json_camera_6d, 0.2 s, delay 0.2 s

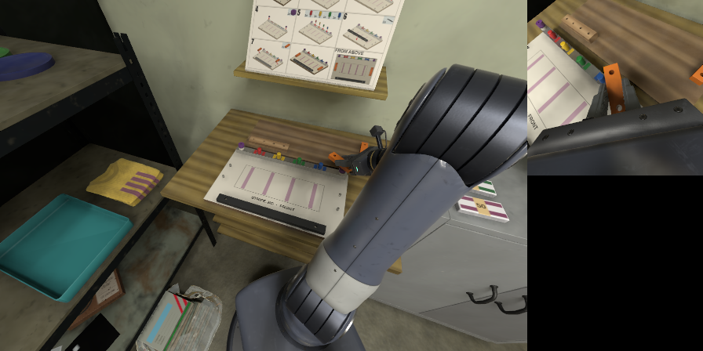R 270 -51 705, -42 -6 90, 81 -47 35, 25. Base. Camera 601, 0 -65 -76
{"arm": {"position": [0.270, -0.051, 0.705], "rotation": [-0.399, -0.882, -0.250, 0.812, -0.467, 0.349], "gripper": 0.025}, "base": [0.000, 0.000, 0.000]}

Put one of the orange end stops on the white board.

{"arm": {"position": [0.255, -0.020, 0.689], "rotation": [-0.234, -0.950, -0.205, 0.947, -0.271, 0.173], "gripper": 0.000}, "base": [0.000, 0.000, 0.000]}
